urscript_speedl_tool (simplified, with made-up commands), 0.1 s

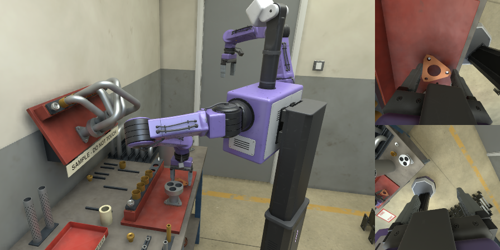R 250 256 1523, 0 100 0, 66 0 75, 94. L -15 677 1009, 0 100 -1, 98 0 -19, 72. Base. Camera 1523, 1 36 93, 100 -2 0

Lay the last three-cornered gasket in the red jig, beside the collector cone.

right: speedl(in_tool([0.000, 0.000, 0.000, 0.00, 0.00, 0.00]), a=5)
right: rq_move(0)
left: speedl(in_tool([-0.002, 0.002, 0.030, 0.00, 0.00, 0.00]), a=5)
left: rq_move(87)
set_base([0.000, 0.000, 0.00])
